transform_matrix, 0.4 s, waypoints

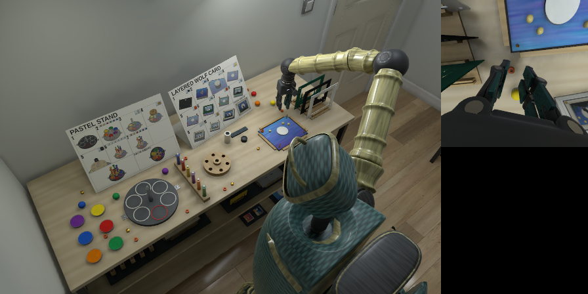R 704 -588 58, -1 1 -100, 43 90 0, 30. Base. Camera -133 490 1257, 51 -41 -76, -62 -79 0
matrix: -0.903 0.429 -0.010 0.704 0.429 0.903 0.009 -0.588 0.013 0.004 -1.000 0.058; gripper: 0.030
base: 0.000 0.000 0.000

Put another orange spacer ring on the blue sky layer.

matrix: -0.903 0.430 -0.007 0.707 0.430 0.903 0.001 -0.596 0.007 -0.002 -1.000 0.044
base: 0.000 0.000 -0.001
